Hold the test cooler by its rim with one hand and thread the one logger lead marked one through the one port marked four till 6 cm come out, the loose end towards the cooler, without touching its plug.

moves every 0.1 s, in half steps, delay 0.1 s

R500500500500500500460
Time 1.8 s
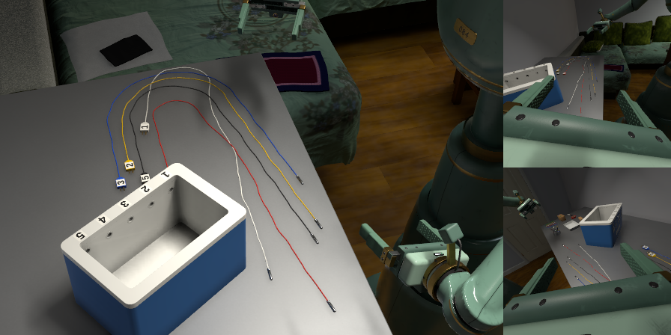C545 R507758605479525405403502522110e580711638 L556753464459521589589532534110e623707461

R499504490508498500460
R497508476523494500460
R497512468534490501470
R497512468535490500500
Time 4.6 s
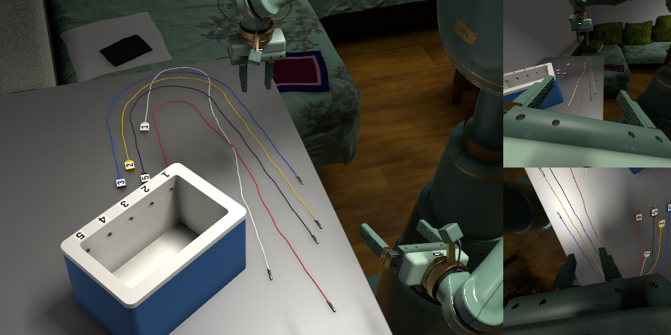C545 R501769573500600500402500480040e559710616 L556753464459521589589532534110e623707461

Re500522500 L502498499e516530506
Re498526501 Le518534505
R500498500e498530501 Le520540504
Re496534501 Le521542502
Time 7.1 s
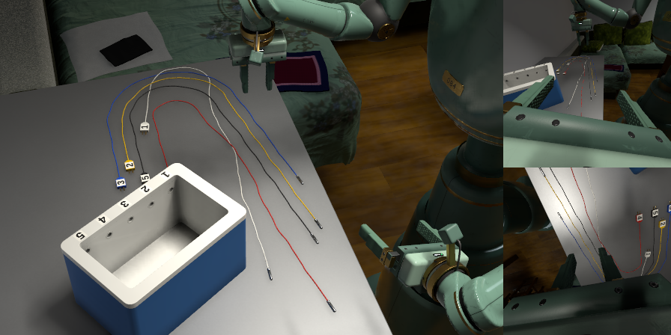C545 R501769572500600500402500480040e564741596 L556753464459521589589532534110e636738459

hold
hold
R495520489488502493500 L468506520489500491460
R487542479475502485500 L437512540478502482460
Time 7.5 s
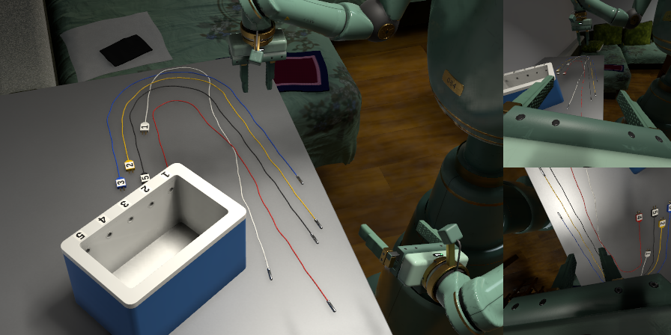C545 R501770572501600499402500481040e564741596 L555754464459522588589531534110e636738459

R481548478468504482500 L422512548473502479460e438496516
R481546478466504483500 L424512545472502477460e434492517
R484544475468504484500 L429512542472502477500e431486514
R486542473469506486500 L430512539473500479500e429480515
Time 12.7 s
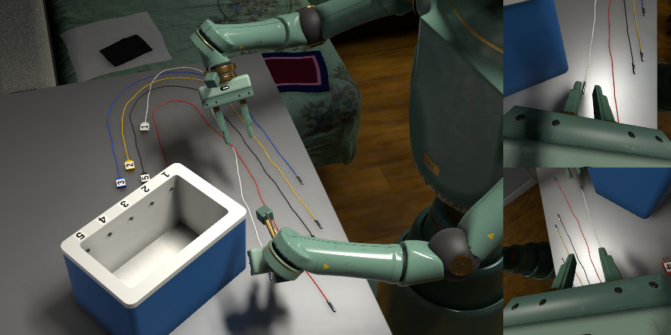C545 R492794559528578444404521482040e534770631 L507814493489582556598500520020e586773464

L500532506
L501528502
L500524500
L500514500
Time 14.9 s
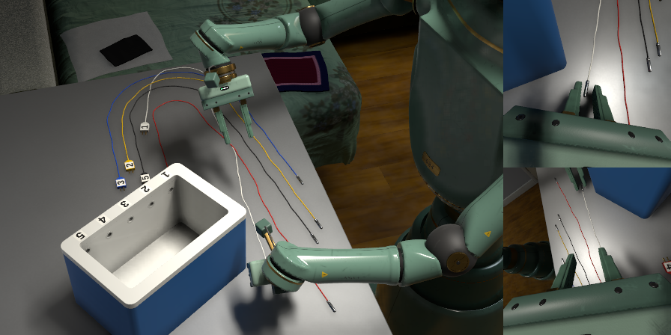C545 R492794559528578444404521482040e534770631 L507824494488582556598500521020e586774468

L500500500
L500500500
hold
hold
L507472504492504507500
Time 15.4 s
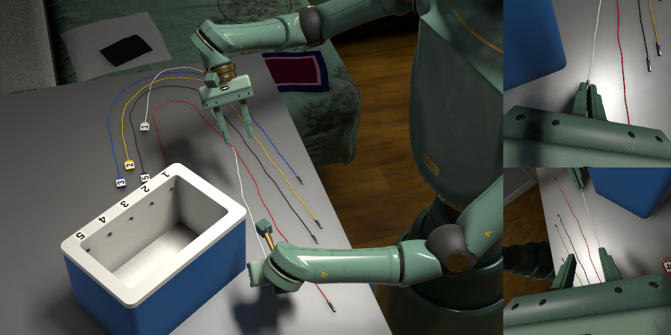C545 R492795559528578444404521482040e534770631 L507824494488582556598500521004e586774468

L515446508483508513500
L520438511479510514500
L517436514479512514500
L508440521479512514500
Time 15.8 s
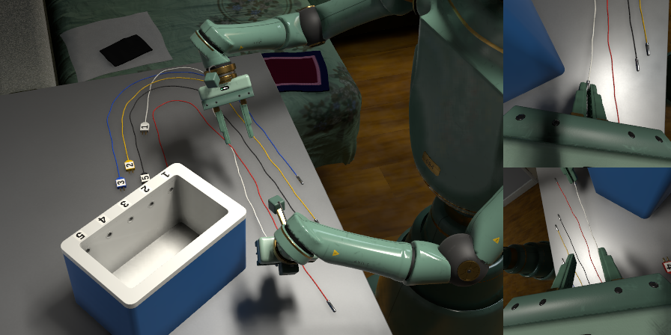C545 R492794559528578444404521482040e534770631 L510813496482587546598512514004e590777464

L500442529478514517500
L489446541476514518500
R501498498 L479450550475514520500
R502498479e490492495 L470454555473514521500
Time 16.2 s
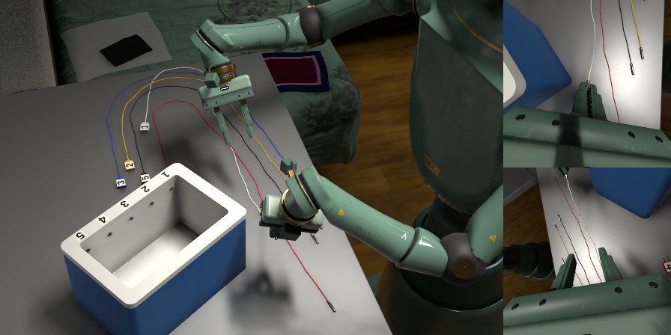C545 R492794559528578444404521482040e534770631 L509801503474591532596527501004e589775464

R504498457e480484489 L466456560473514521500
R506496448502498501500e477482484 L464460563475514520500
R506494448e475482480 L464460563473514521500
R506494448e477482478 L462458563473514521500
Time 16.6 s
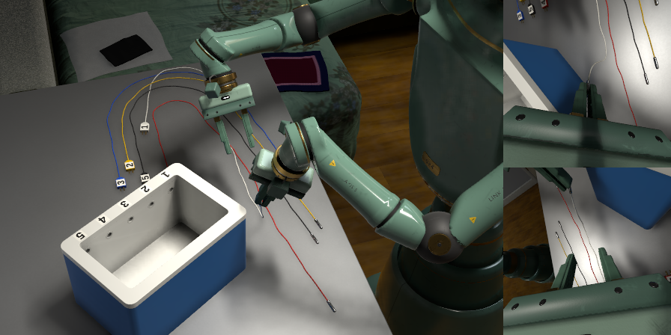C545 R493794550528579445404521481040e530767629 L501792517463591516590540484004e580770472

R507496452500498500500e477484480 L465460558477512519500
R504498472e486490487 L479476535485508513500
R501498489 L493492512495502506500
hold
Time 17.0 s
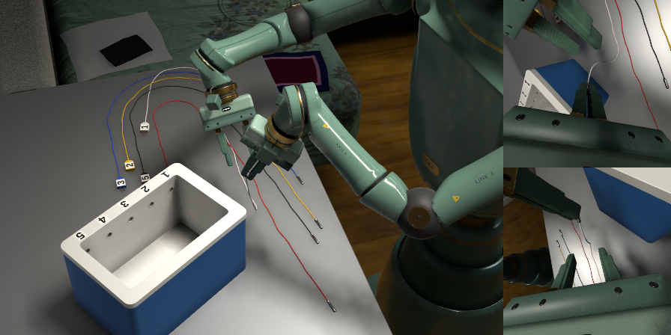C545 R494794542529579446404521480040e525764625 L495785527453588506584546471004e573764481

hold
hold
hold
R506504484500500500485
R511506466e491496482
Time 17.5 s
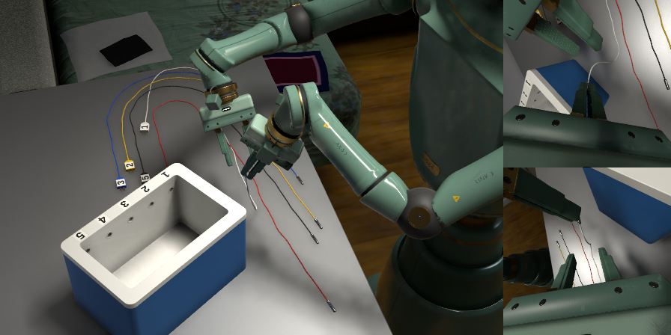C545 R494794542529579446404521480040e525764625 L495785527453588506584547471004e573764481

R510504462e487490483
R507500467e487488485
R507494473e486484487
R504490478e485480492
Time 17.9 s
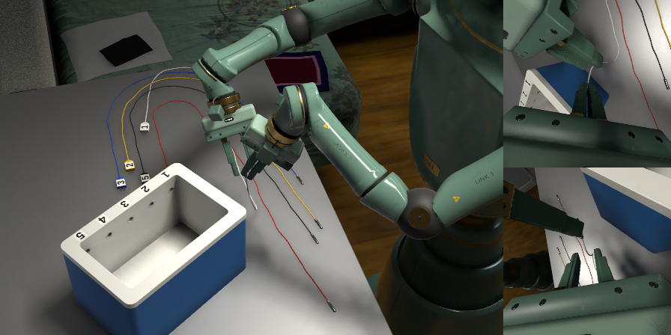C545 R495795534529579446404521480025e523762621 L495785527453588506584547472004e573765481

R502492487
R501496496500500500500
hold
R501498502500500500475
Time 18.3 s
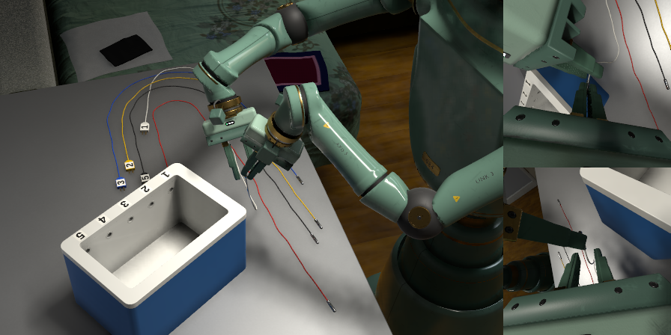C545 R496793531529579446404521480025e521760620 L495785527453588506584547472004e573764481

hold
hold
hold
hold
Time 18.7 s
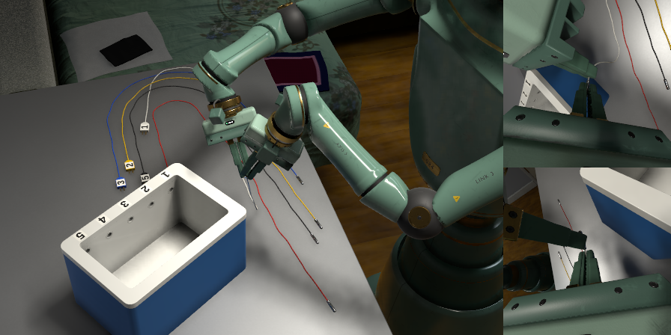C545 R496793531529579446404521480001e521760620 L495785527453588506584547472004e573764481

hold
L502498499500500500530
hold
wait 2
R501502510
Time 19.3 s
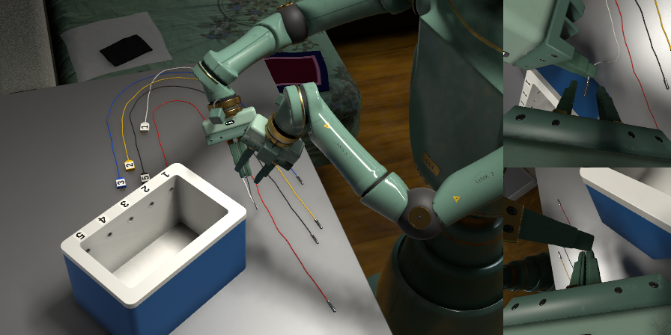C545 R496793531529579446404521480001e521760620 L495785527453588506584547472034e573764481

R499508532
R493512548501500502500 L502488491496502499535
R486512550501498504500 L502468472491506497500
R472508548500496506500 L502456456488508493500
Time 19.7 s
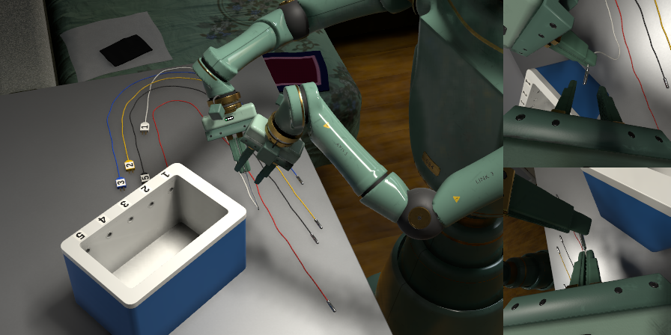C545 R495795537528579446404521480001e523760625 L495784526453588506584546470052e573764480

R452504550498494509500 L499454448485510492500
R440502551500494513500 L492464446481512491500
R434502546500492515500 L485476442476514490500
R428500540499492517500 L479486435473516487500
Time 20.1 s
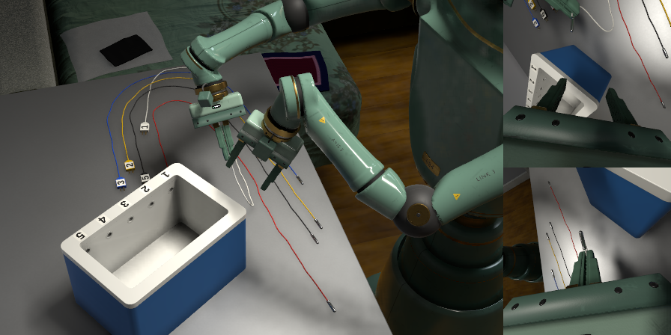C545 R486796548525581447404514476001e523757629 L495775515458591498583538459069e570758477

R424500526498492521500 L473498437473516487500
R419500514497492526500 L469506438473516487500
R418500499496494528500 L468510441473516487500
R419498486496494530500 L468510441474516489500
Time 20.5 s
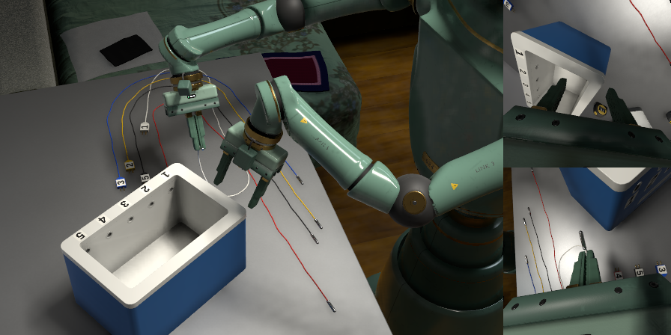C545 R469797555516583447405499470001e520755624 L489775501466593484580519443069e566749476

R418498476496494530500 L466508441472518490500
R418498470495494533500 L474506454479514492500
R418498468493494533500 L487502479491506497500
R438496474495496526500
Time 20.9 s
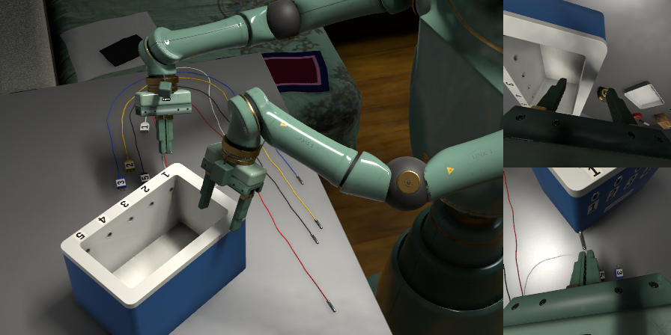C545 R450797551501583444409477465001e516752612 L481777489472591470573500432069e563742478

R471496488
hold
hold
hold
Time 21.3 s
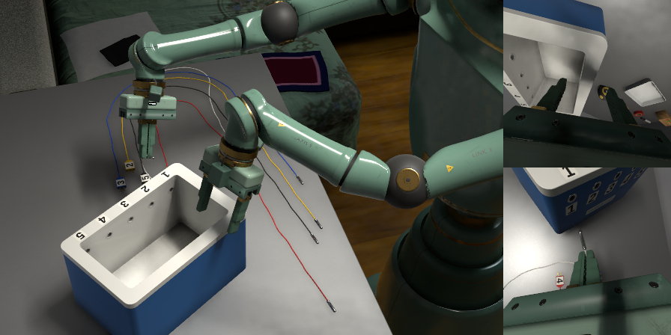C545 R442797548493581442413466463001e514750605 L481777489472591470573500431069e562741478

hold
hold
R502498499 L502498501
hold
L502498499
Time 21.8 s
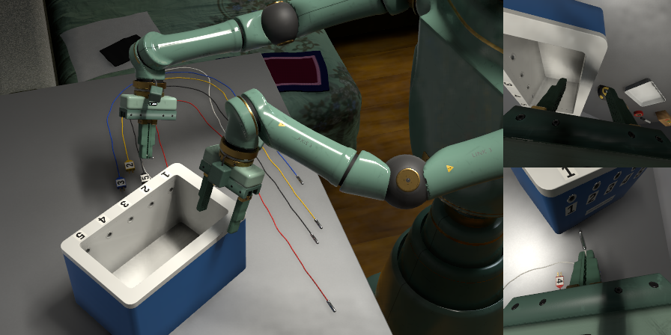C545 R442797548492581442413466464001e514750605 L481777489471591470573500431069e562741478

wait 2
R502498499
hold
Re501510502
hold
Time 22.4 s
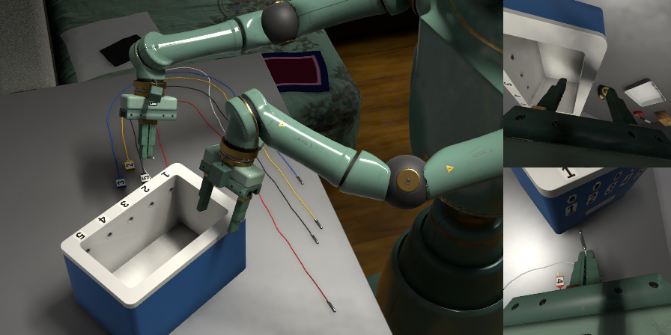C545 R442796548492581442413466464001e514750606 L481777489471591470573500431069e563741478

Re498516507 Le496510495
R500494500e497518511 L502496501e494514495
Re495522512 L502498501e494518495
Re495520512 L500496500e493516496
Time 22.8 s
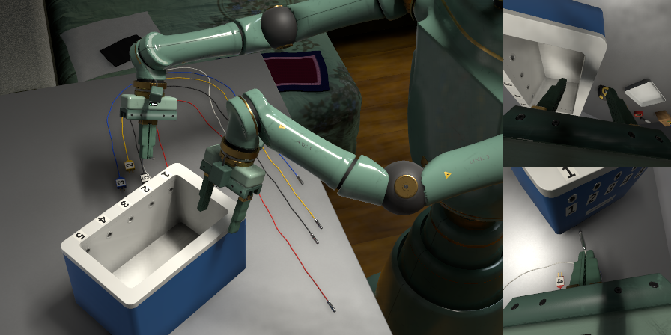C545 R442796547492581442413466464001e513753607 L481777489471591470573500431069e562744477

Re493524512 Le491520497
Re493526512 Le491522497
Re492528515 Le488524495
R502496499e489530514 Le488526495
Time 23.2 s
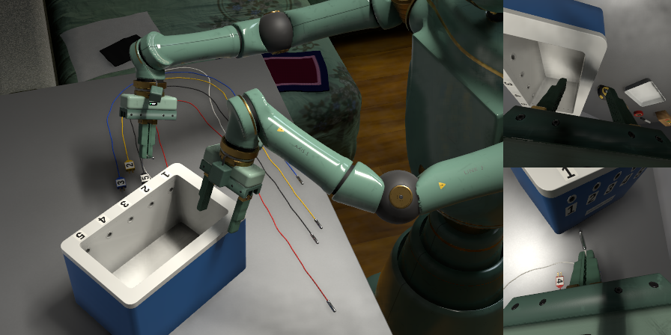C545 R442796548492581442413466464001e512759610 L481777489471591470573500431069e560748476

Re489532514 Le486526496
Re487530512 Le484526496
Re487532512 L501496502e484528496
Re487532512 Le482528497
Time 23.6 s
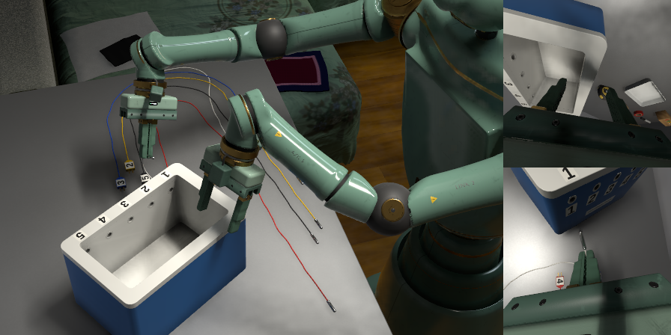C545 R442796547492581442413466464001e509766613 L481777489471591470573500431069e557755475

Re484532511 Le482526497
Re484530511 Le481524493
R502496499e484530509 Le482518489
Re484530509 Le483512484
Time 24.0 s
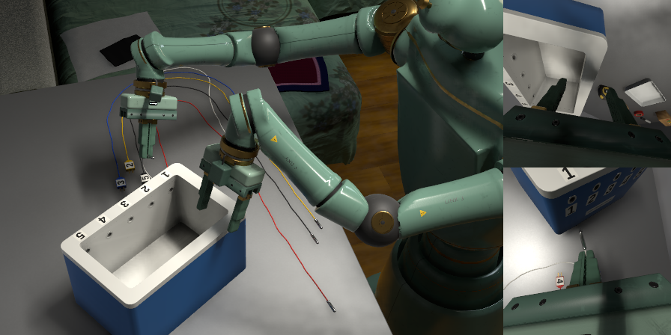C545 R442796547492581442413466464001e506772615 L481776489471591470573500431069e553761474

Re483528507 Le484506480
Re483528507 Le484498475
Re492516502 Le492496486
R504498501e487522506 L504496499e489494478
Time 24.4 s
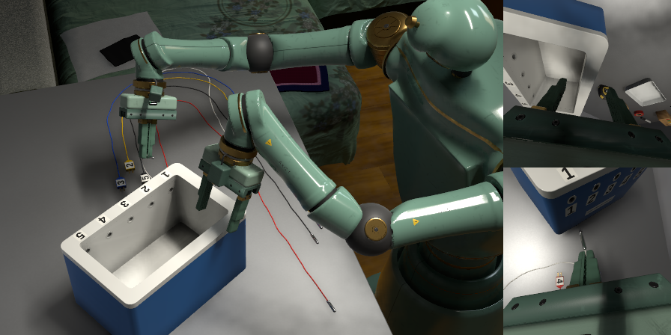C545 R442796547492581442413466464001e503778616 L481776489471591470573500431069e549762470

Re483528507 L499502498500500500500e486496475
Re483526505 Le487492479
Re482524503 Le488492481
Re482524503 Le489494483
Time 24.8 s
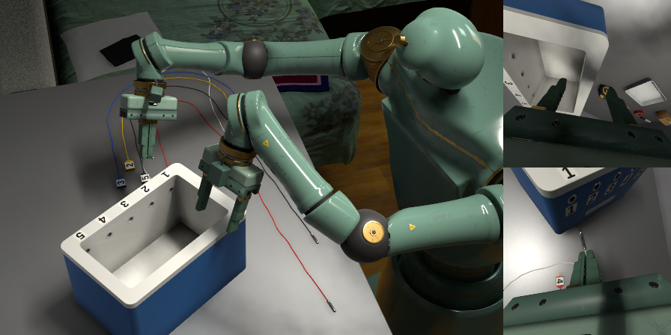C545 R442796547492581442413466464001e499783618 L481777489471591469573500431069e547761465

Re482524503 Le489496484
R500500500e484522503 Le492496488
R502500499e488518501 Le493498492
Re490514501 L502498501e496500495
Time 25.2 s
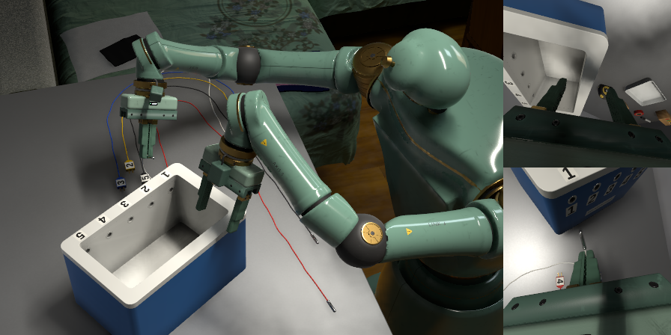C545 R442796547492581442413466464001e495788618 L481777489471591469573500431069e544760462

Re492512500 Le496500495
L500502500
R502502499e494508500 Le497502497
Re494510500
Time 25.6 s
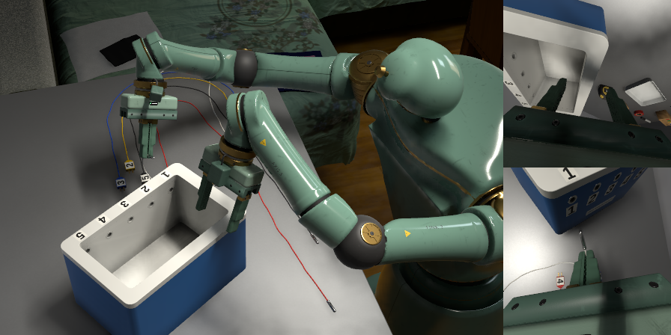C545 R442796547492581442413466464001e493790618 L481777489471591469572500431069e544760461

hold
R500498500
hold
hold
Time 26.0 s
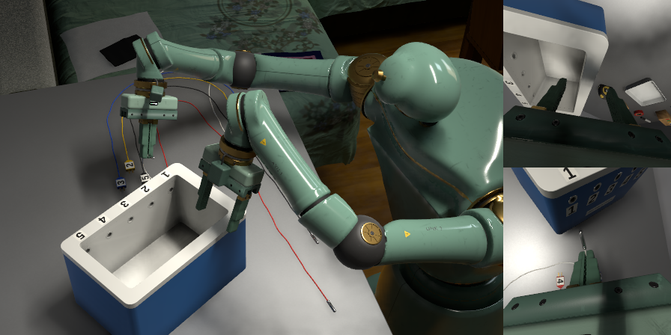C545 R442796548492581442413466464001e492791618 L481777489471591469572500431069e543760461

hold
hold
hold
hold
L502510499510498491485
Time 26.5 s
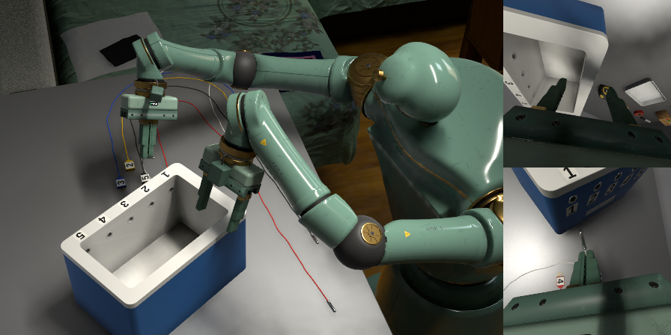C545 R442796548492581442413466464001e492792618 L481777489471591469572500431069e543760461

L502520499522498481500
L502522499525500478500e502496499
L502520499525500478500e502492501
L502522499525500480500e500496500
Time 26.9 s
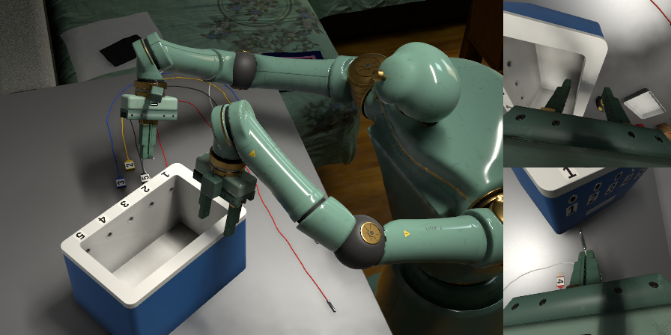C545 R442797547492581442413466464001e492792618 L481781489485597483573500432054e543760461

L502526499523500481500e499502502
L501532498518498484500e498506499
L502536499511498488500e499512496
L502538499507500494500
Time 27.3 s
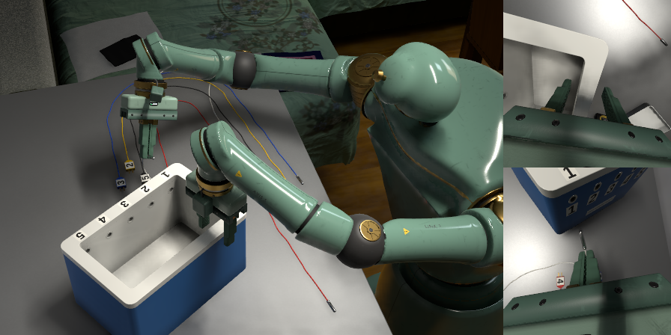C545 R442797548492581442413466464001e492792618 L481788488498600498574500432054e543760461

L502534499
L502520501
hold
hold
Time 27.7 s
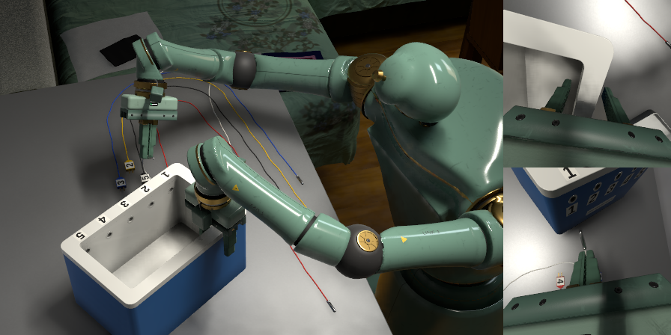C545 R442797547492581442413466464001e492792618 L481794488500600500573500432054e543764459

R502498499501500502500 L502498499500500500460
L500500500500500500460
L500500500500500500460
L502498501500500500475
hold
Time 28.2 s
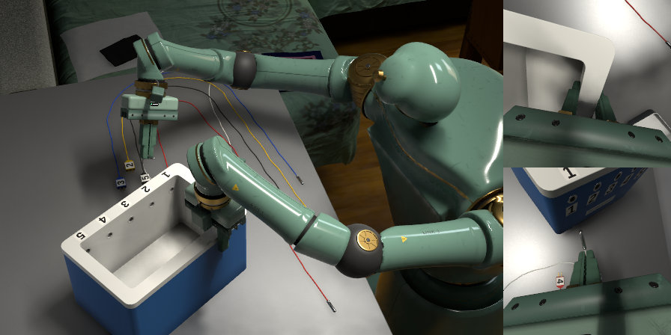C545 R442797547492581443413466464001e492792618 L481794488500600500573500432025e543764459

hold
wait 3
R488500481502500501500 L509498489500514500500
R475502459504502501500 L516498477500530500500e512498469
R473502450505502503500 L518498470500538500500e516494464
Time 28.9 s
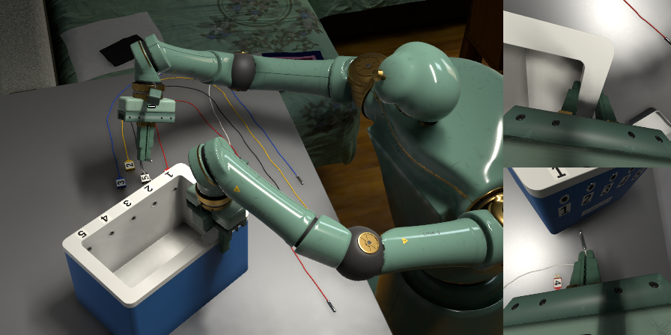C545 R440797545492582444413466464001e492791616 L482794487500600500568500427025e543764458

R471500452506502505500 L517498472500536500500e514496469
R469500453 L514498475500538500500e511502474
R469502451503504503500 L510498478500536500500e509502481
R471502452506504505500 L507498488500522500500e503500491
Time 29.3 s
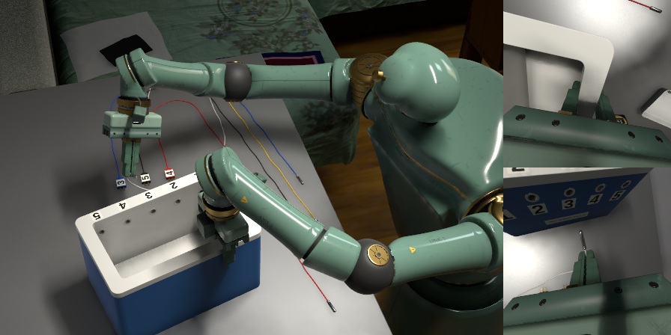C545 R433798534490584446413466463001e488788603 L485794481500600500545500411025e546764451

R474500455506502505500
R484500473 L502498499
R495498491
hold
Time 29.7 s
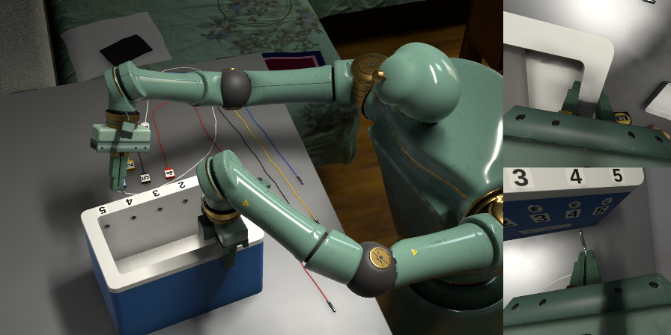C545 R428798526488585449413466463001e487785592 L486794479500600500540500408025e546764450

hold
hold
hold
R501496502
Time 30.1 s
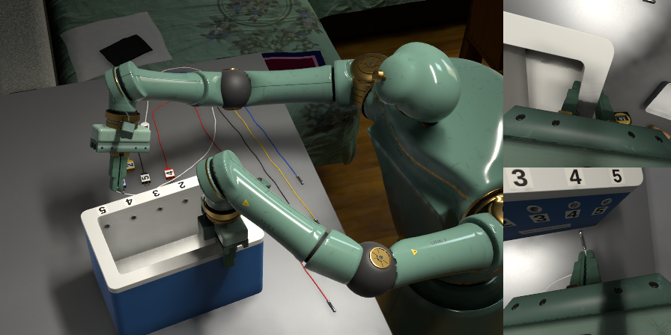C545 R428798526487585449414465464001e487785592 L486794479500600500540500408025e547764449

hold
hold
hold
hold
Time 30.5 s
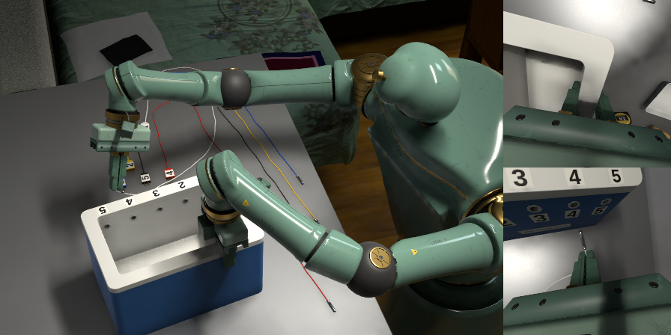C545 R428798526487585449414465464001e487785592 L486794479500600500540500408025e547764450

hold
R505496494512504507500
R509494489527506513500
R511492486531506514500
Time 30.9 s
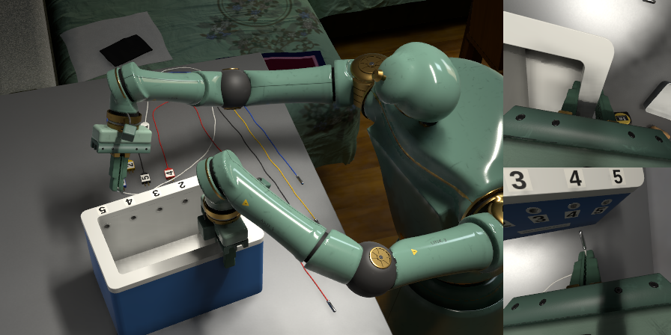C545 R429798525484588455414465463001e487784591 L486794479500600500540500408025e547764449

R511494486531506514500
R511492486529506514500
R510490485527506513500
R509494487517504509500
